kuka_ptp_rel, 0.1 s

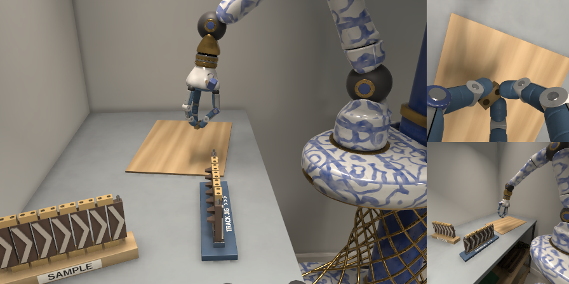R joints 45 19 30 111 4 43 9, 500 -99 978, 22 15 -96, 86 -50 11, 11, tips 0 -15 146, 9 5 144, -13 8 147. Torso joints 519. Base. Camera 678 843 1375, -21 -88 -43, -97 24 -1

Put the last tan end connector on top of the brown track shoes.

PTP_REL {A1 0.14, A2 -0.21, A3 2.50, A4 0.12, A5 1.72, A6 1.16, A7 -4.63}
GRIP(0.0)
